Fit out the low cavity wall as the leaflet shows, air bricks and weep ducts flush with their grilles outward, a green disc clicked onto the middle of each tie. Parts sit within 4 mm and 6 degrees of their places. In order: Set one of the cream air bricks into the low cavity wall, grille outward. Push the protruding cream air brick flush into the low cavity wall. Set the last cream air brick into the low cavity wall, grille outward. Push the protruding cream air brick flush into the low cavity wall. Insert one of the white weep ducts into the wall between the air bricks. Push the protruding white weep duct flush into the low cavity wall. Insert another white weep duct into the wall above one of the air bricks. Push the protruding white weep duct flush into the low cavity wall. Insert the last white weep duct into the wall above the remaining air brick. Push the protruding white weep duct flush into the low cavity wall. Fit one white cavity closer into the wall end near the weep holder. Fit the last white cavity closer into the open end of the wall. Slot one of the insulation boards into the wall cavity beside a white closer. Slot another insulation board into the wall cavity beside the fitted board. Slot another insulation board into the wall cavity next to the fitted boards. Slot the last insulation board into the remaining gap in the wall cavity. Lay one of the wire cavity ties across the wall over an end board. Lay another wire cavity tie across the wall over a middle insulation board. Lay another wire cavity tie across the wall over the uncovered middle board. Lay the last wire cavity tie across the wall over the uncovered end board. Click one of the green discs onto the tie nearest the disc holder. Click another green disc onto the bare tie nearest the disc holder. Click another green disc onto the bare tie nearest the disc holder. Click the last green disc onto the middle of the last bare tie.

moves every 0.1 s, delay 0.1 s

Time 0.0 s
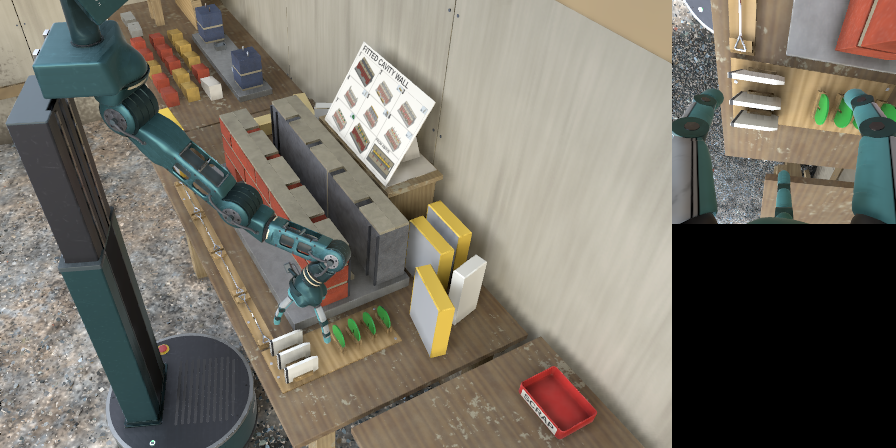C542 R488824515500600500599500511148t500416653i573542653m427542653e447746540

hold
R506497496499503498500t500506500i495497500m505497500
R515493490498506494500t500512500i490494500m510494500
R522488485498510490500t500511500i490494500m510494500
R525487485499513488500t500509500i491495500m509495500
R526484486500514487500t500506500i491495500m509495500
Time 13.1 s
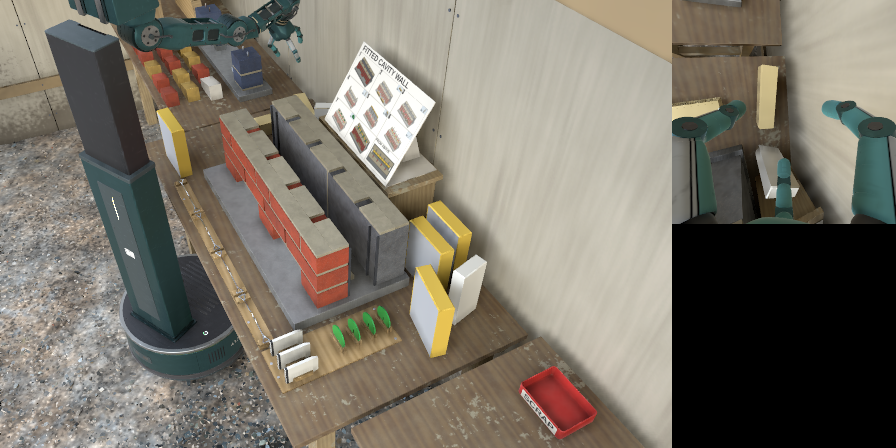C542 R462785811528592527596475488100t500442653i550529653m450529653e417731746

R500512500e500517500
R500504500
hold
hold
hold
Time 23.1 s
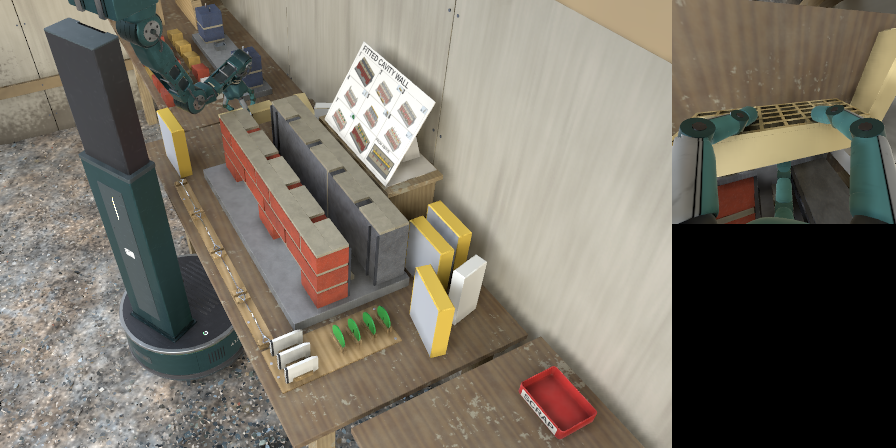C542 R417830780527596511596474490072t500456652i539522652m461522653e382777719

R519468537502517494500
R522465536501518492500
R524462532501518492500
R526458525501516493500
R528454518501513494500
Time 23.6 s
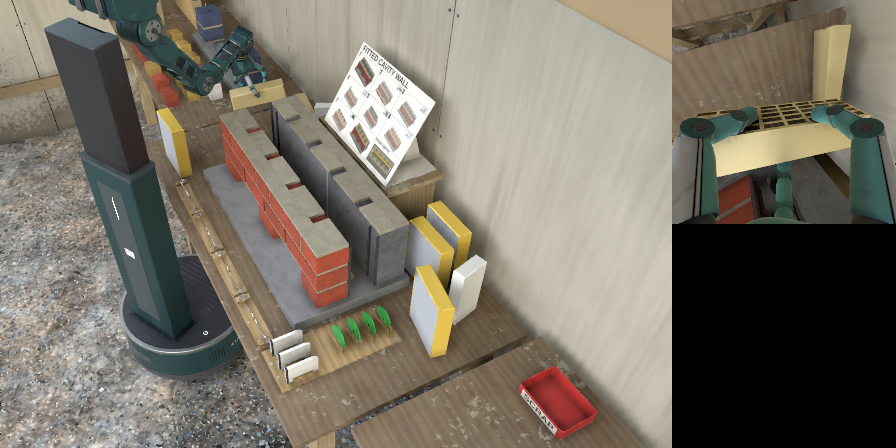C542 R427814796540592504586464464072t500456652i539522652m461522653e387769732

R528452513500507495500
R528451512
R526451516499498499500
R524452522498494500500
R522453527497491501500
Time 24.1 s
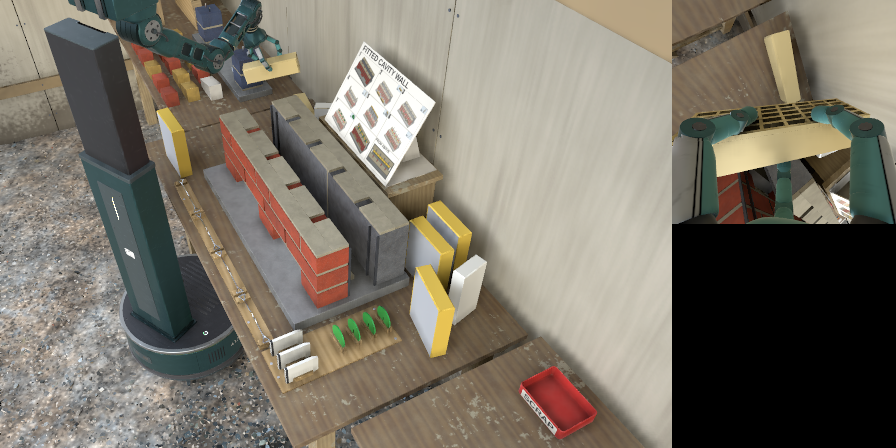C542 R442790805546589499579459455072t500456652i539522652m461522653e396754745

R520453529498490502500
R516450526498490503500
R512448520498491502500
R505450511
R500458504500498500500
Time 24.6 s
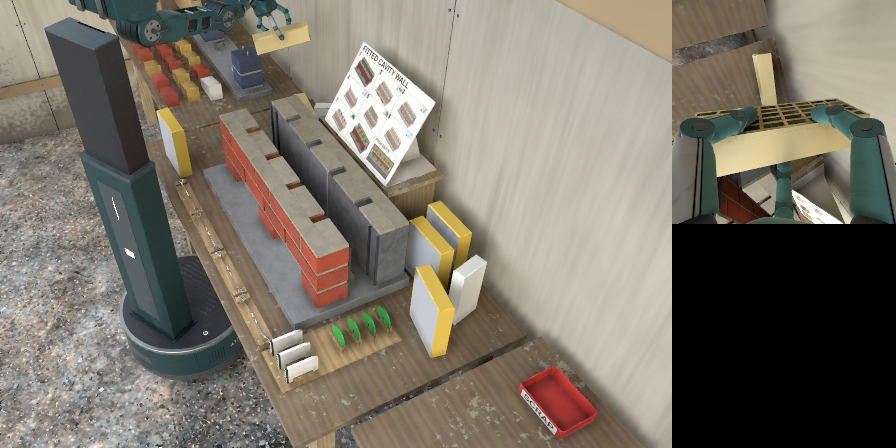C542 R451765818543590503587460470072t500456652i539522652m461522653e406720758

R498475501
R499490500
hold
R500501500
hold
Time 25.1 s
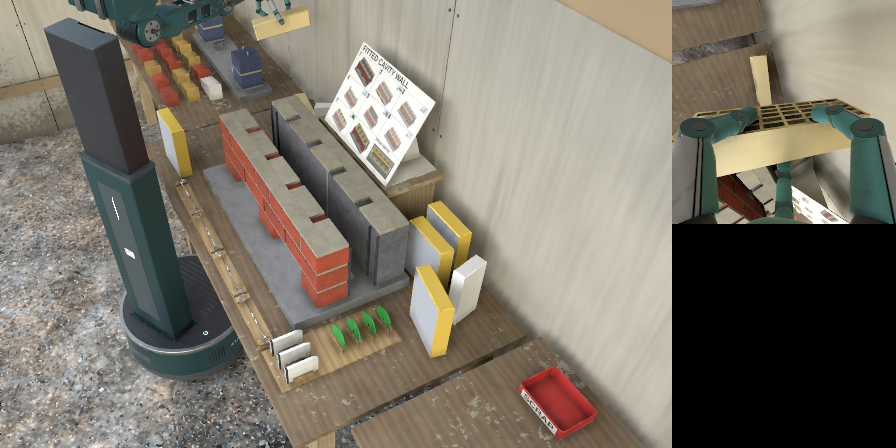C542 R451753819543590503587460472072t500456652i539522652m461522653e407711759

B495500499
B486500497
B475500494
B465500492
B456500490
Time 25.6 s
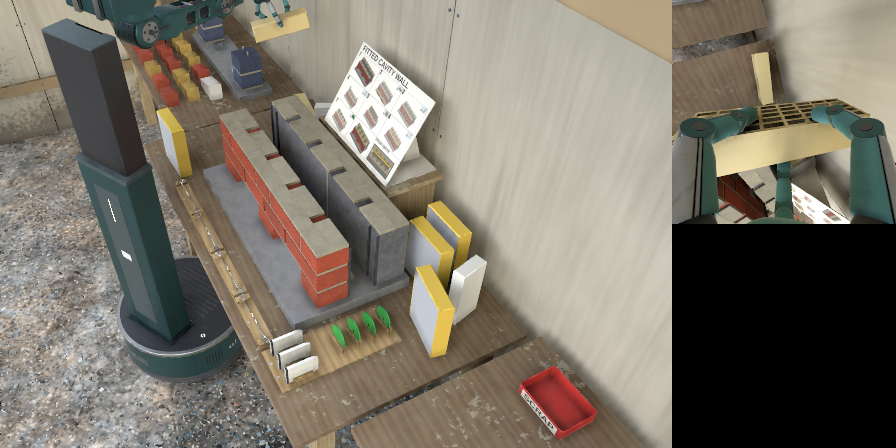C542 R450754815542591503587460472072t500456652i539522652m461522653e404711754

B448501488
B442501486
B437501486
B432501487
B429501485
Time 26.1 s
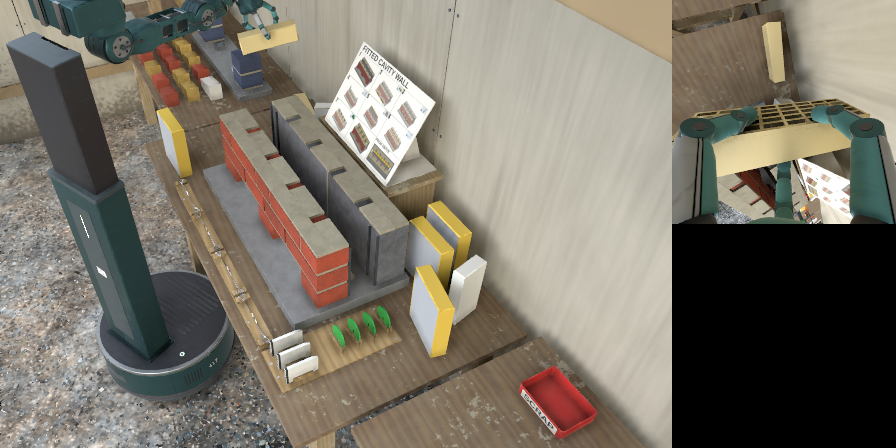C542 R440753787543590501586460468072t500456652i539522652m461522653e392711729

B429501485
B430501485
B432501485
B435501486
B440501487
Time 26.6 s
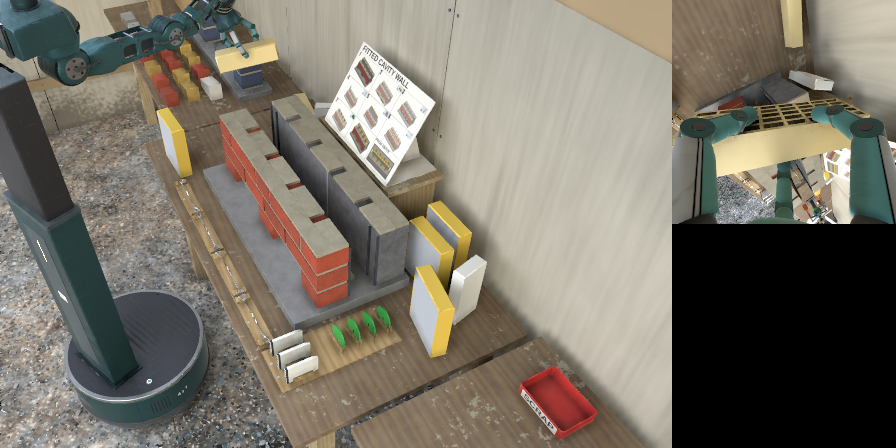C542 R424753752543590499584460463072t500456652i539522652m461522653e374711697

B447501489
B455501491
B464500493
B474500496
B484500497
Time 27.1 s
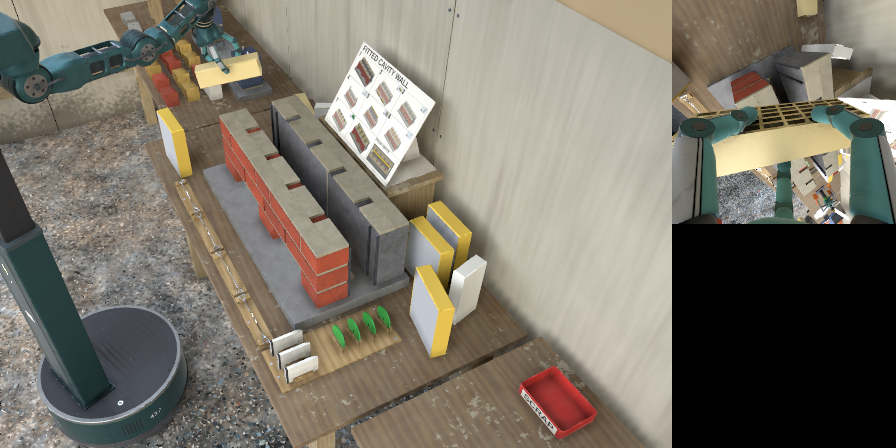C542 R412753727543590498582460460072t500456652i539522652m461522653e360711675

B493500498
hold
hold
hold
hold
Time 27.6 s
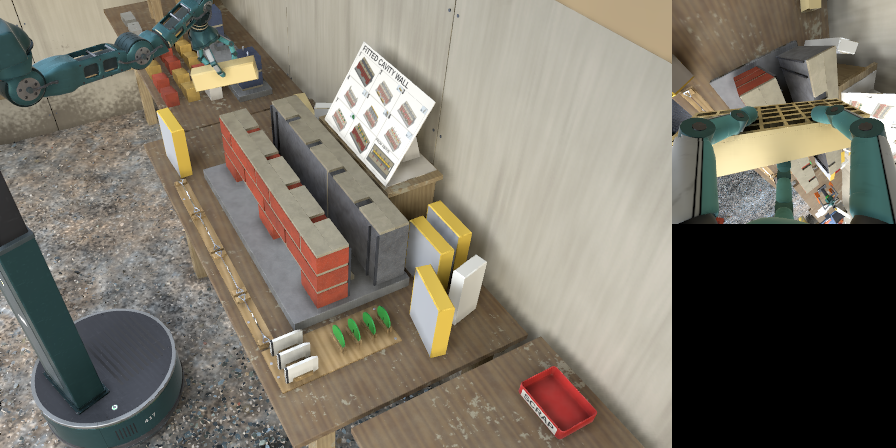C542 R410754724542590497582460459072t500456652i539522652m461522653e358711671

hold
hold
hold
hold
R490512508500497499500
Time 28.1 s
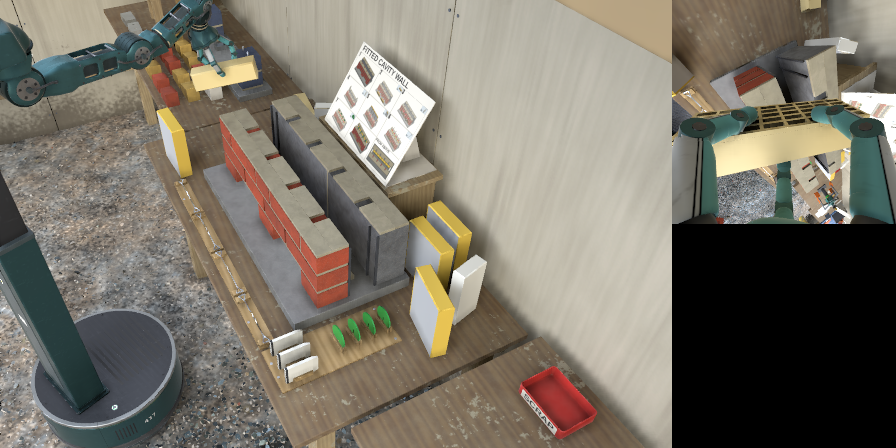C542 R410753724543590497582460459072t500456652i539522652m461522653e358711671

R479523516501493498500
R470528528502489496500
R468523537503488493500
R468514543505487491500
R472506540506487489500
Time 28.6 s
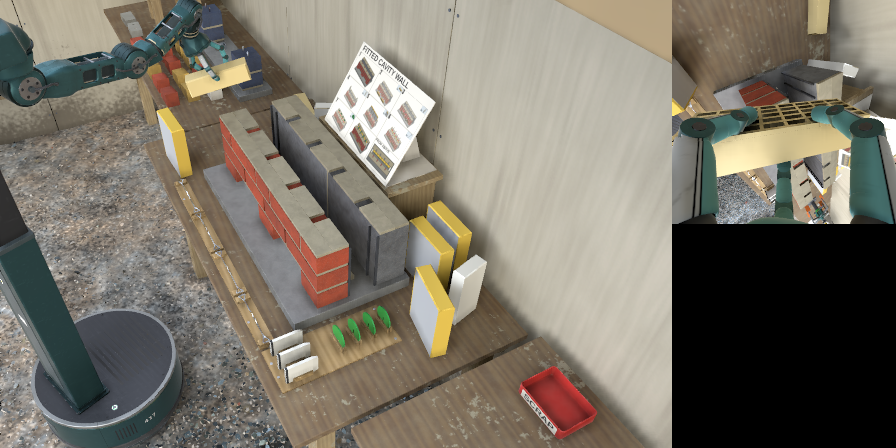C542 R400763735548588505584456469072t500456652i539522652m461522653e350722675

R479508519506488489500
R483516494505489489500
R487521478504490489500
R489522471503488488500
R490522468503487486500
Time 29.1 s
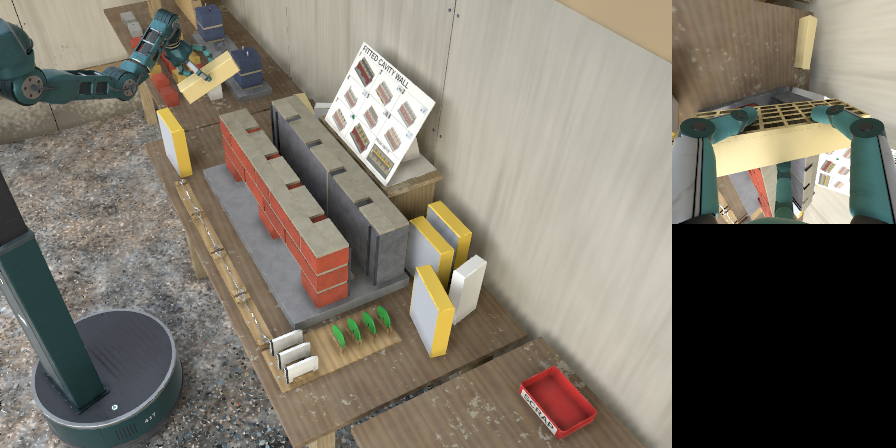C542 R389771740561574526579441483072t500456652i539522652m461522653e336749669

R491523467502487485500
R493521468501487485500
R494520468499486486500
R495520468498486486500
R495520468497487486500
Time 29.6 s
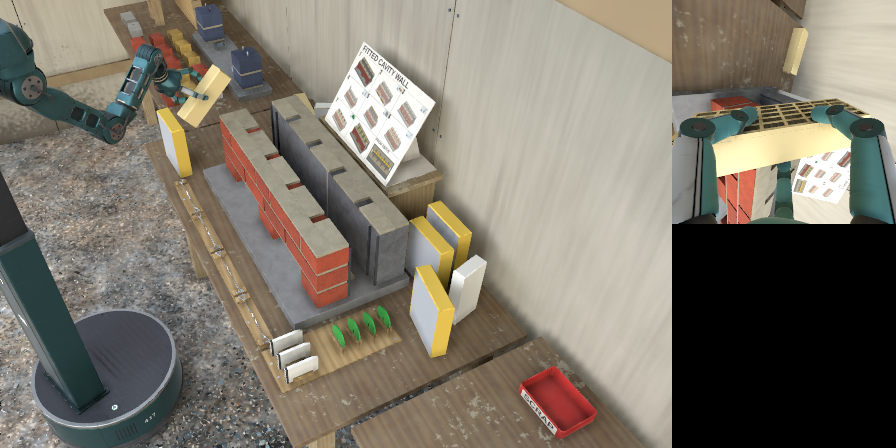C542 R385781725569559543565424499072t500456652i539522652m461522653e328769652

R495519469496487486500
R495519470494486486500
R496519470492486487500
R496519470491487488500
R497518470491487489500
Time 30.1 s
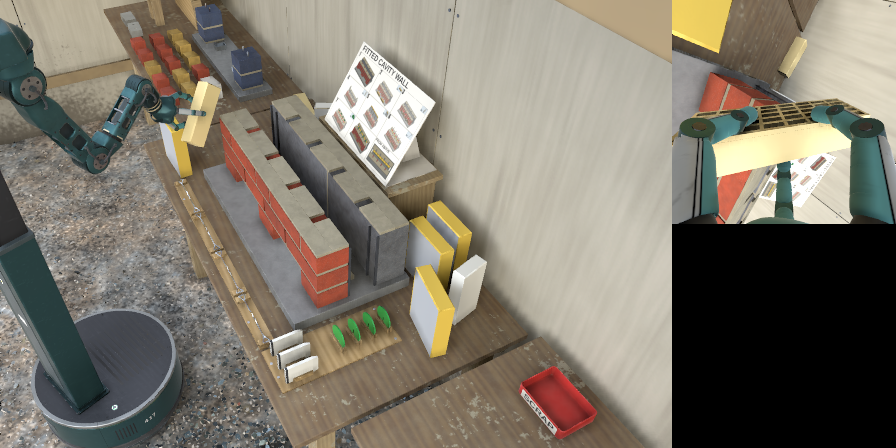C542 R383791709569546556542412520072t500456652i539522652m461522653e318781633

R497518470489487490500
R497518470488487491500
R497518470488487492500
R497518469487487493500
R497518469486487495500
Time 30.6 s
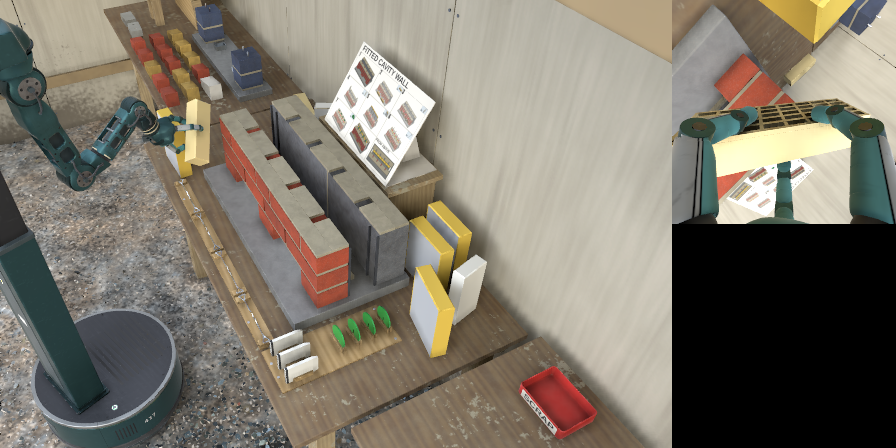C542 R381802692561546564517413547072t500456652i539522652m461522653e308785616

R497518470485487497500
R498518470485487498500
R498518469485487499500
R499519468485487501500
R499520467485488503500
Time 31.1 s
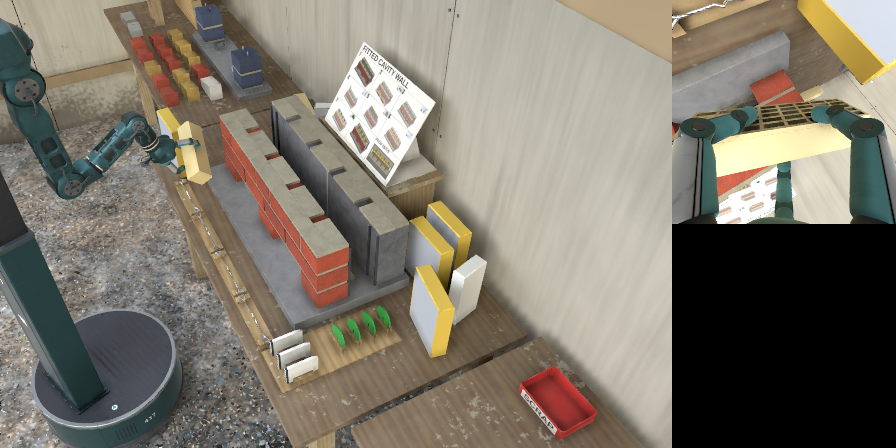C542 R380812676548561563499428570072t500456652i539522652m461522653e305786611

R499522464485489506500
R500524460485492509500
R502527457486495513500
R505529456487497514500
R511530456487498515500
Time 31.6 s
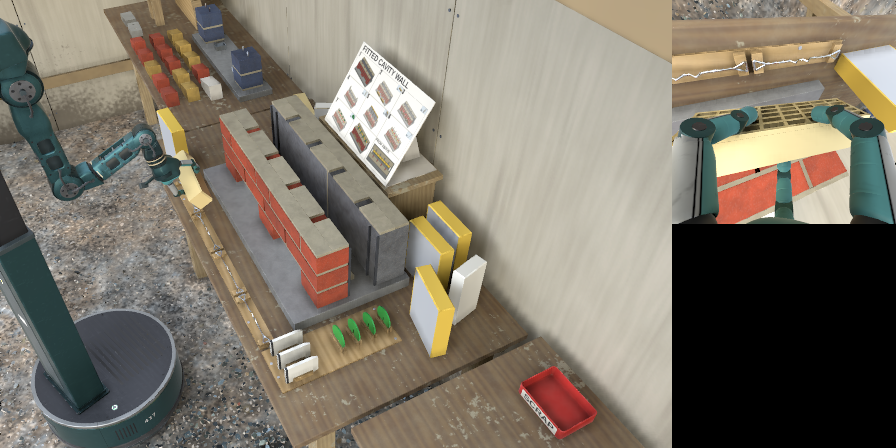C542 R379825655527582551497448585072t500456652i539522652m461522653e308786611

R520527464487498514500
R533516487488498513500
R543504512489498511500
R545493531491499509500
R540490536494499506500
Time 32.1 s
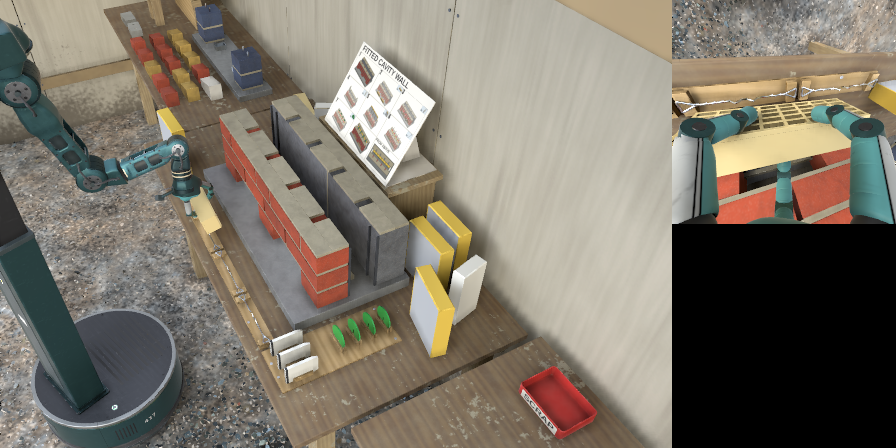C542 R394834647504594533503466594072t500456652i539522652m461522653e334778622

R531494532497499503500
R522500522498500501500
R511501510
R503500503
hold
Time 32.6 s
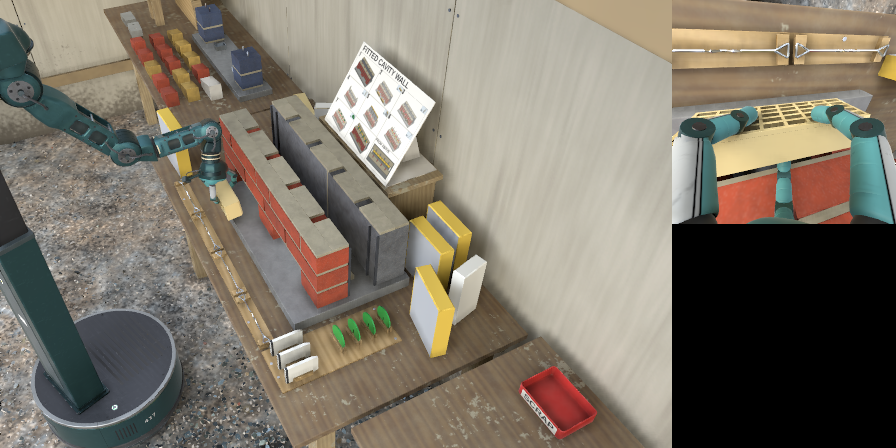C542 R406833659500596529504471596072t500456652i539522652m461522653e348769631

hold
R505509502499499502500
R508517503497499505500
R508518503
R505514502499500502500
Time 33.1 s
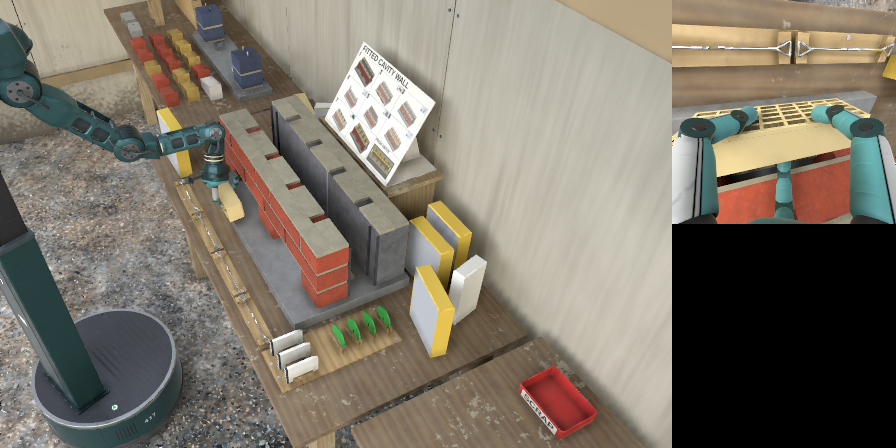C542 R407836660497596527504473596072t500456652i539522652m461522653e352765633

R501508501
hold
R499500500500500500500
hold
hold
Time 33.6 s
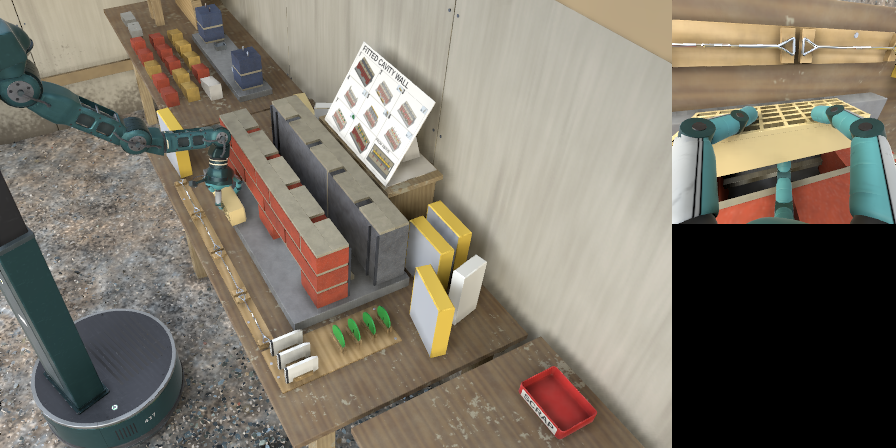C542 R408840660495596526504474596072t500456652i539522652m461522653e356761635

Rt500488500i509505500m491505500
Rt500477498i516509499m484509499
Rt500470497i520512499m480512499
Rt500491499i509505499m490506499
Rt500507501i498499500m502499500
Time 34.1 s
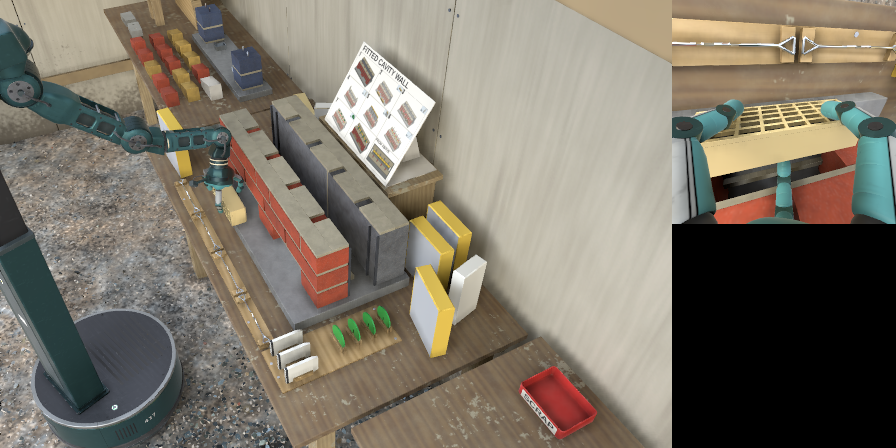C542 R409840660495596526504474596114t500430650i555532652m445532653e356760635

Rt500513502i493496501m507496500
Rt500509501
Rm503498500
Ri498499500m502499500
hold
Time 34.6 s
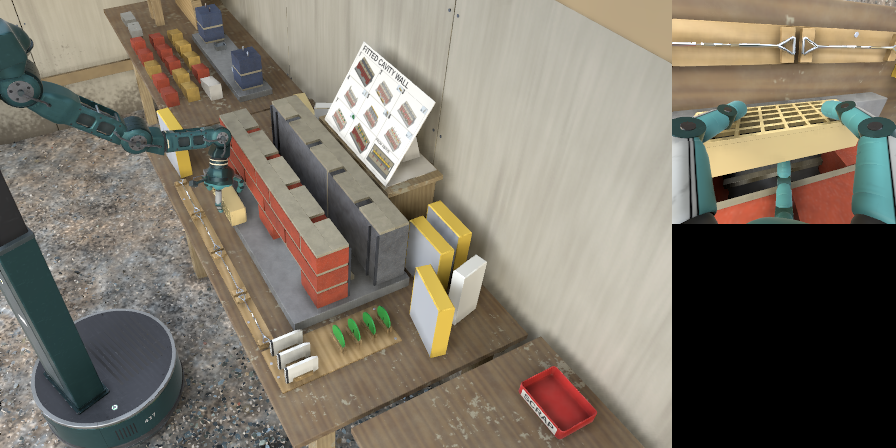C542 R409840660495596526505474596097t500443652i549529653m450529653e356760635

hold
hold
R499491499
R498482499
R497478498
R497480499500499500500
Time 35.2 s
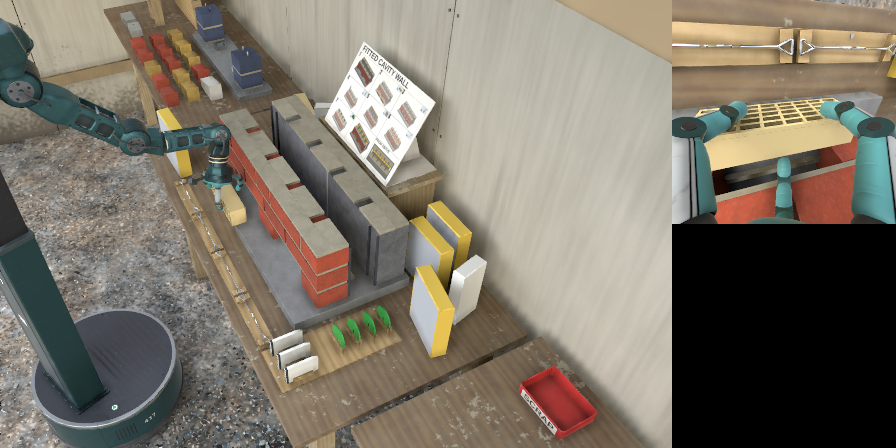C542 R408837660495596526505474596096t500444652i549528652m451528653e354762634

R496488498499495497500
R495497498498491494500
R493503498497487491500
R492503498496485490500
R491503497496484489500
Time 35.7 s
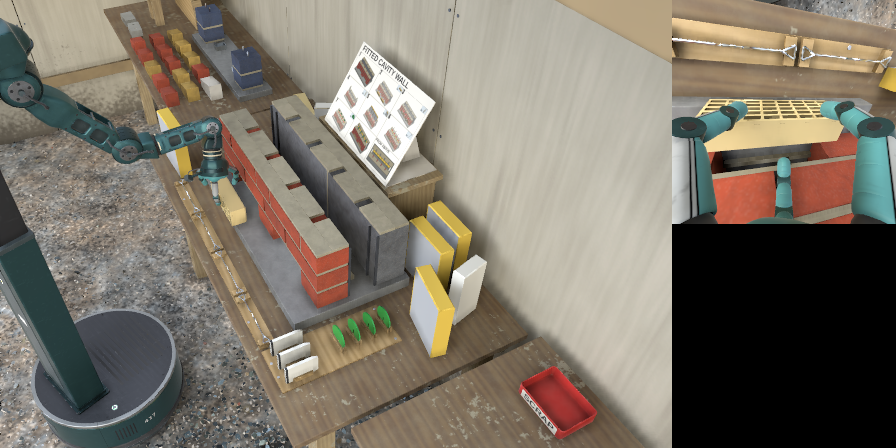C542 R406832659501597523488478597096t500444652i549528652m451528653e344771631

R492503496496484489500
R492503497496484489500
R492503497497484489500
R492503497497484489500
R492503496497485489500
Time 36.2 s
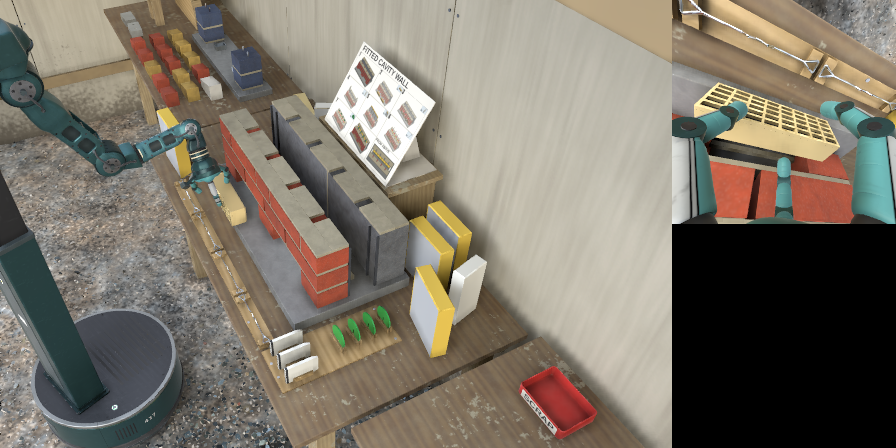C542 R402833657513598518460488591096t500444652i549528652m451528653e332778628

R491503497496485489500
R491503497496484489500
R492503497496484489500
R492504496497485489500
R492504496497485489500
